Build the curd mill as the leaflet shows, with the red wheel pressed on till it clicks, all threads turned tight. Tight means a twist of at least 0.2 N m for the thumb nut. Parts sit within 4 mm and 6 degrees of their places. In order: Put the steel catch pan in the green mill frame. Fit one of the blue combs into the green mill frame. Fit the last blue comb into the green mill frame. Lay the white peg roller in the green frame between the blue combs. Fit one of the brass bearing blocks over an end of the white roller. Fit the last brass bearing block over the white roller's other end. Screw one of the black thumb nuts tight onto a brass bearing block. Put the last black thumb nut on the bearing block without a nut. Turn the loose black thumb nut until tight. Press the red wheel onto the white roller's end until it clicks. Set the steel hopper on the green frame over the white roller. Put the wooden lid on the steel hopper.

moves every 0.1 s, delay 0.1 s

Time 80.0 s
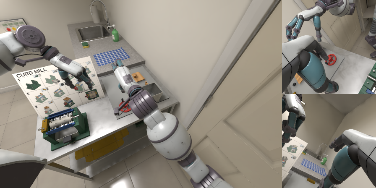C548 R469596363467564569472423558119t521487652i530629654m506629655e570649256 L421600353500600500400500507050t521491653i521394655m509446592e331547268

hold
hold
B500503505
B499507514
B498513525
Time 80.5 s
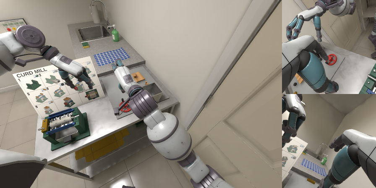C548 R469596363467564569472423558119t521487652i530629654m506629655e568649256 L421600353500600501400500507050t521491653i521394655m509446592e329546266

B497518535
L496501499 B496523544
B495526552
B494530559
B494532564
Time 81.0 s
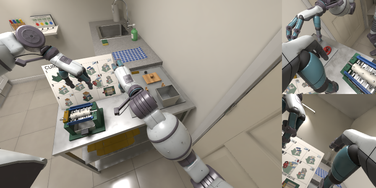C548 R469596363467564569472423558119t521487652i530629654m506629655e567649257 L421600353500600501400500507050t521491653i521394655m509446592e328546263

B494534568
B493536571
B493537572
B493536571
B493534569
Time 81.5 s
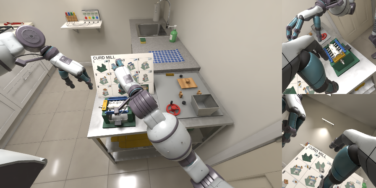C548 R469596363467564569472423558119t521487652i530629654m506629655e570649256 L421600353500600501400500507050t521491653i521394655m509446592e331546267

B493533565
B494530560
B495527554
B496523547
B497519538
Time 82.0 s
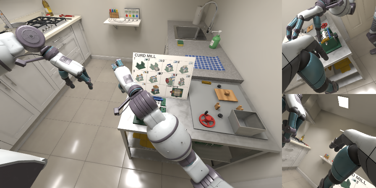C548 R469596363467564569472423558119t521487652i530629654m506629655e568650257 L421600353500600501400500507050t521491653i521394655m509446592e330546265

B498514528
B499509517
B499504507
hold
hold
